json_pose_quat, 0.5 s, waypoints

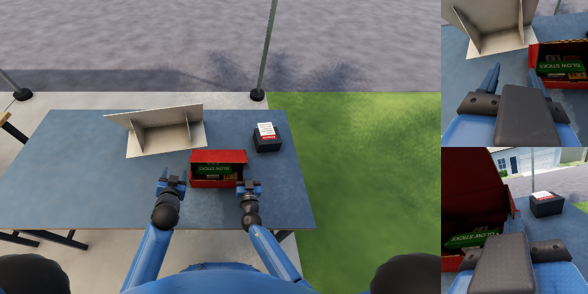R 523 -109 903, 100 1 -1, 1 -100 1, 2. L 470 176 955, 88 8 -47, -6 -96 -27, 60. Base. Head 0 54. Camera 103 0 1634, 59 0 -81, 0 -100 0
{"right": {"position": [0.523, -0.109, 0.903], "rotation": [0.002, 0.711, 0.008, 0.703], "gripper": 0.002}, "left": {"position": [0.470, 0.176, 0.955], "rotation": [0.103, -0.851, 0.094, -0.506], "gripper": 0.060}, "base": [0.000, 0.000, 0.000], "head": [-0.001, 0.943]}

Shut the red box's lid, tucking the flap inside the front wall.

{"right": {"position": [0.524, -0.109, 0.903], "rotation": [0.001, 0.712, 0.005, 0.703], "gripper": 0.000}, "left": {"position": [0.500, 0.172, 1.011], "rotation": [0.147, -0.867, 0.325, -0.347]}, "head": [0.001, 0.943]}
